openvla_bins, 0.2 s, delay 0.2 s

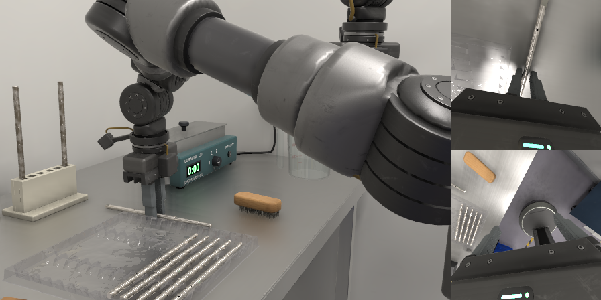R 220 -56 855, -1 98 22, 94 -6 32, 110. L -130 113 961, 3 95 30, 44 -28 85, 18. Camera 337, 1 -98 -22

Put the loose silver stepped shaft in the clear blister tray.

128 128 128 128 128 128 255 128 128 128 128 128 128 1
